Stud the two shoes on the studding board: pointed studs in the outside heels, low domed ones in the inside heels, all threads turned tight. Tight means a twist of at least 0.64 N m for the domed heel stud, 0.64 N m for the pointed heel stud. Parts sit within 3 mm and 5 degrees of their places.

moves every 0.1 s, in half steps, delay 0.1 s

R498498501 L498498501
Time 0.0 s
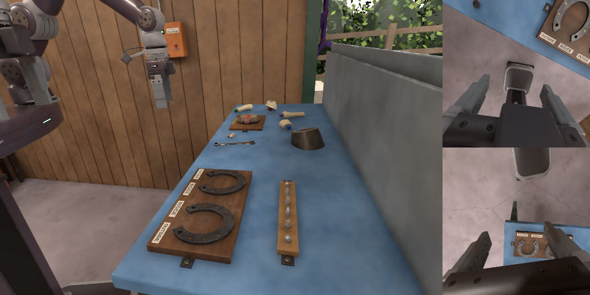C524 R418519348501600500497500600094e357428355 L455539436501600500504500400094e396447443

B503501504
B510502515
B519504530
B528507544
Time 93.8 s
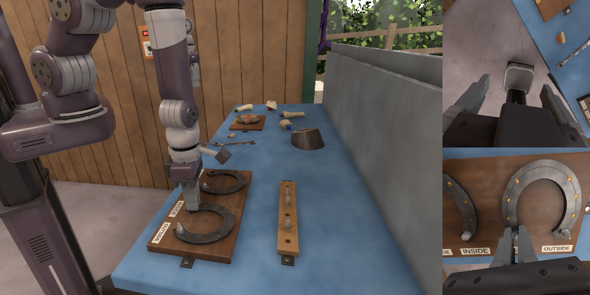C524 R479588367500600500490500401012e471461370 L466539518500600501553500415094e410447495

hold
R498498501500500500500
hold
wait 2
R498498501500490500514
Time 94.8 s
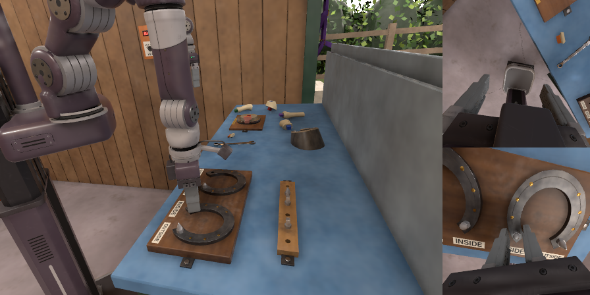C524 R479588367500600500535500406026e470461371 L466539518500600501553500415094e410447495

R496498501500378500500
R496498501500378500500
R498498500500378498500
R496498501502378500500
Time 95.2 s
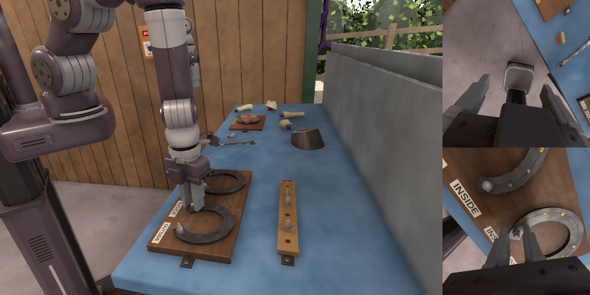C524 R479588367500600500591500458026e471461371 L466539518500600501553500415094e410447495

R496498501500378500500
R496500501500378500500
R498500500500378498500
R496498501500378500500
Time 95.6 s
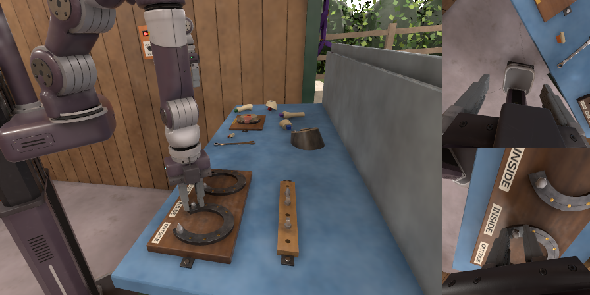C524 R479588367500600500589500545026e471461370 L466539518500600501553500415094e410447495

R496498501500380500500
R496498499500380500500
R496498499500378500500
R496500501500378500500
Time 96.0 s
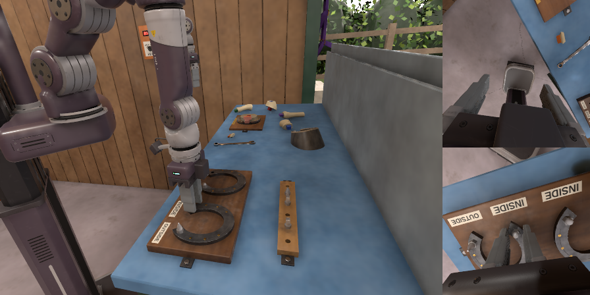C524 R480588367500600500522500598026e471461370 L466539518500600501553500415094e410447495

R496500501500378500500
R498496500500384500500
R498496500500408500500
R498498500500446500474
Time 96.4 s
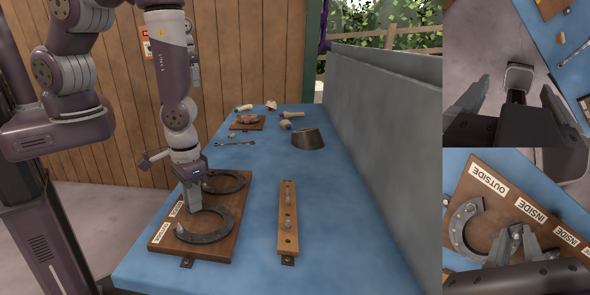C524 R479588367500600500439500579026e470461370 L466539518500600501553500415094e410447495

R498498500500518500500
R498498500500584500500
R498498501500616500500
R498498501498624500500
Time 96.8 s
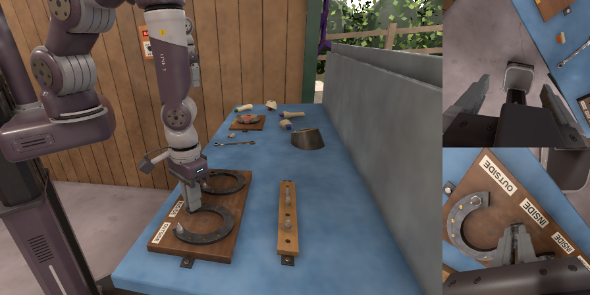C524 R479588367500600500451500587012e471461370 L466539518500600501553500415094e410447495

R498498501498624500500
R500498502500622500500
R500498502500622500500
R500498500500622500500
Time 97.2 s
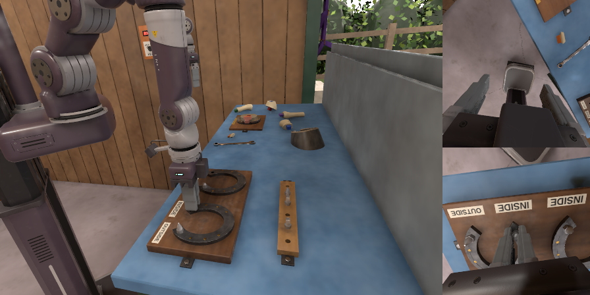C524 R479588367500600500538500593012e471461370 L465539518500600501553500415094e410447495

R500498500500622500500
R500498500498620500500
R498498500498620500500
R498498500498620500500
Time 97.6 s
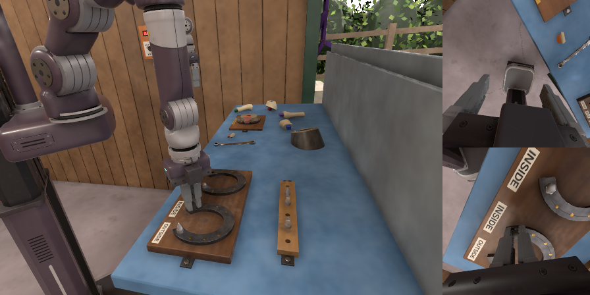C524 R479588367500600500592500539012e471462370 L465539518500600501553500415094e410447495

R498498500500612500500
R498498500500600500500
R498498500500580500500
R498498500500564500500
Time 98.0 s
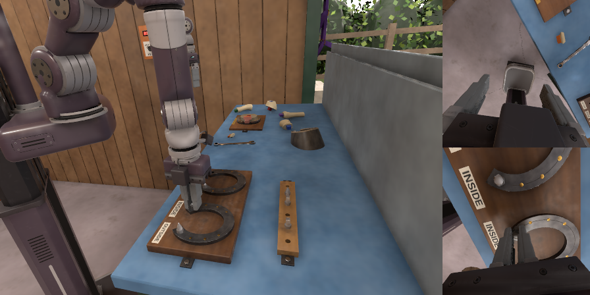C524 R479588367500600500592500460012e470462370 L466539518500600501553500415094e410447495

R498498500500556500500
R498498500500554500500
R498498501500554502500
R498498501500492500500
